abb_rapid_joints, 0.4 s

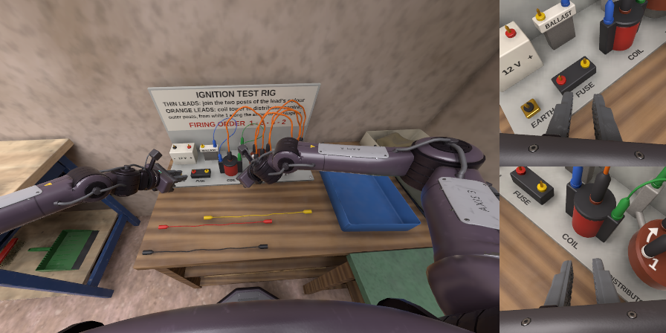R joints 84 35 -99 106 -43 -32 -80, 556 -5 130, 57 33 -76, 68 -71 20, 22. L joints 88 76 -111 112 -21 -7 -107, 558 241 134, 62 -41 -67, -65 -75 -15, 22. Torso joints 736. Base. Head -3 48. Camera 134 -3 645, 66 -4 -75, -6 -100 0
T_ROB_R: MoveAbsJ [84.0,34.7,-99.5,106.2,-43.1,-32.3,-79.7], vmax, fine, tool0;
T_ROB_R: g_MoveTo 22.2;
T_ROB_L: MoveAbsJ [88.3,75.7,-110.5,112.1,-21.0,-7.1,-106.8], vmax, fine, tool0;
T_ROB_L: g_MoveTo 22.2;
Set_torso [736.1];
Set_base [0.0,0.0,0.0];
Set_head [-3.3,48.1];

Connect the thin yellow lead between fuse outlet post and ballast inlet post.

T_ROB_R: MoveAbsJ [92.0,38.7,-102.5,108.6,-61.6,-18.5,-84.9], vmax, fine, tool0;
T_ROB_L: MoveAbsJ [96.1,63.1,-109.3,113.9,-49.6,-11.5,-102.5], vmax, fine, tool0;
Set_torso [732.7];
Set_base [-0.1,0.0,0.0];
